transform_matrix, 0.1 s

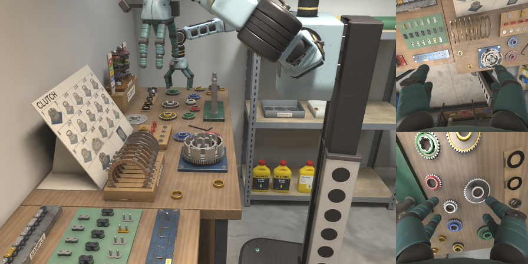R 555 -304 101, -1 1 -100, 100 -6 -1, 81, tips 19 -49 131, 19 49 131, -19 49 131, -19 -49 131. L 404 380 387, 0 0 -100, 0 -100 0, 112, tips 19 66 131, 19 -66 131, -19 -66 131, -19 66 131. Base. Camera 140 1147 561, 20 -89 -42, -98 -22 0
right matrix: 0.065 0.998 -0.013 0.555 0.998 -0.065 0.008 -0.304 0.007 -0.013 -1.000 0.101; gripper: 0.081; thumb: 0.019 -0.049 0.131; index: 0.019 0.049 0.131; middle: -0.019 0.049 0.131; ring: -0.019 -0.049 0.131
left matrix: 1.000 0.000 -0.001 0.404 0.000 -1.000 0.002 0.380 -0.001 -0.002 -1.000 0.387; gripper: 0.112; thumb: 0.019 0.066 0.131; index: 0.019 -0.066 0.131; middle: -0.019 -0.066 0.131; ring: -0.019 0.066 0.131
base: 0.000 0.000 0.000

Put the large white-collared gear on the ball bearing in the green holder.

right matrix: 0.063 0.998 0.002 0.594 0.998 -0.063 0.004 -0.302 0.004 0.002 -1.000 0.054
left matrix: 1.000 0.001 -0.003 0.404 0.001 -1.000 0.001 0.380 -0.003 -0.001 -1.000 0.386
